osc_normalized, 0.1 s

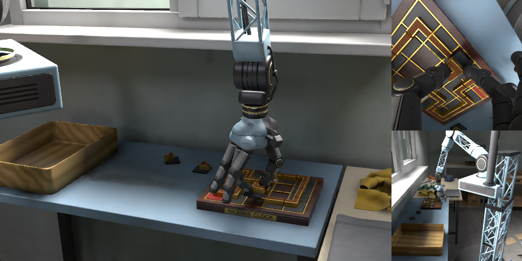R 645 -48 76, 2 0 -100, -99 13 -2, 20, tips 0 -22 175, 30 95 176, 0 21 177, -30 101 175. Camera -61 -992 624, 47 82 -33, 86 -51 -3

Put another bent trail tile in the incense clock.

[0.002, -0.001, -0.025, 0.000, 0.000, 0.000, 0.93, 0.000, 0.000, 0.000, 0.000, 0.000, 0.000, 0.000, 0.000, 0.000, 0.000, 0.000, 0.000]
